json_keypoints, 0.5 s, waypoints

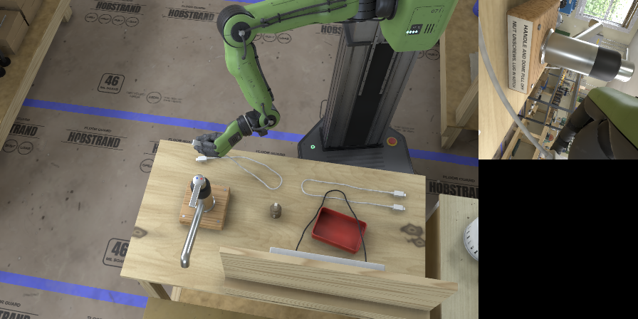R 298 -637 109, -30 -90 -32, 94 -34 6, 3, tips 8 33 124, 17 58 126, 7 45 63, -10 43 56. Base. Camera 1067 -509 1393, -48 -1 -88, 6 100 -4
{"arm": {"points": [334.1, -529.8, 148.1, 287.4, -633.6, 108.5, 309.0, -641.4, 110.0], "thumb": [8.3, 33.2, 123.7], "index": [17.1, 57.6, 125.6], "middle": [6.8, 44.8, 62.6], "ring": [-10.0, 43.1, 55.7]}, "base": [0.0, 0.0, 0.000]}

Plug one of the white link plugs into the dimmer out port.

{"arm": {"points": [334.5, -529.6, 148.5, 289.3, -633.9, 108.8, 308.1, -640.6, 110.1], "thumb": [11.8, 43.7, 120.8], "index": [17.8, 48.3, 122.8], "middle": [6.8, 44.9, 62.6], "ring": [-9.9, 43.1, 55.6]}, "base": [0.0, 0.0, 0.108]}
